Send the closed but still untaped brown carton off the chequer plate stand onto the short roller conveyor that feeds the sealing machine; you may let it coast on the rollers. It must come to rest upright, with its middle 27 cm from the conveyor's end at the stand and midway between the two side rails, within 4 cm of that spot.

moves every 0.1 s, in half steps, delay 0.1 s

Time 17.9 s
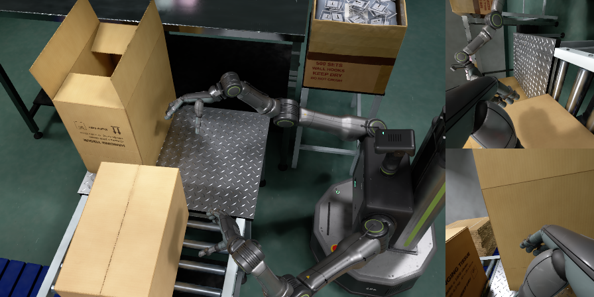C551 R445812532457569441412482543114t518487647i525624648m505625649r485625645l467623622e553839567 L474827417421559517473492404114t518513647i525376648m505375649r485375645l467377622e544861379

hold
hold
hold
hold
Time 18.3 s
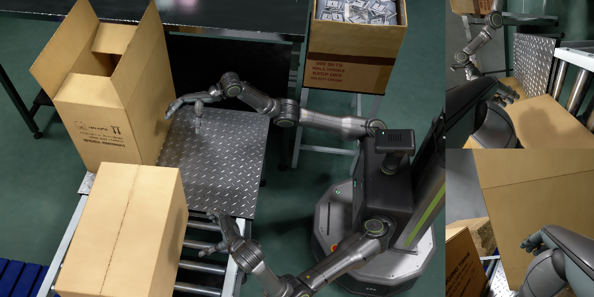C551 R445812532457569441412482543114t518487647i525624648m505625649r485625645l467623622e553839567 L474827417421559517473492404114t518513647i525376648m505375649r485375645l467377622e544861379

hold
hold
hold
hold
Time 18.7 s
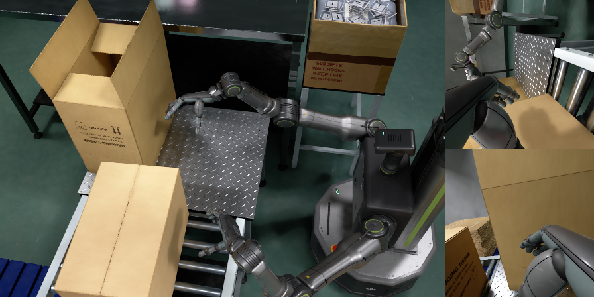C551 R445812532457569441412482543114t518487647i525624648m505625649r485625645l467623622e553839567 L474827417421559517473492404114t518513647i525376648m505375649r485375645l467377622e544861379

hold
hold
hold
hold
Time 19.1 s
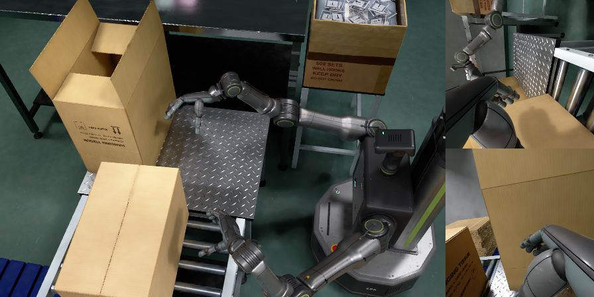C551 R445812532457569441412482543114t518487647i525624648m505625649r485625645l467623622e553839567 L474827417421559517473492404114t518513647i525376648m505375649r485375645l467377622e544861379

hold
hold
hold
hold
